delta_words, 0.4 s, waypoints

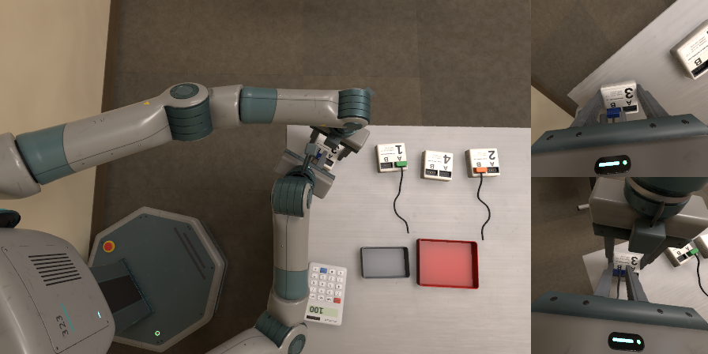R 135 975 220, 31 79 53, 86 0 -51, 27. L 169 1013 242, -4 100 -7, 86 0 -51, 75. Camera 1030, 0 99 16, 100 0 0

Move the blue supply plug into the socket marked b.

R right 1 down 18 tipnear 1 close 27 L left 1 down 9 tipaway 0 close 10
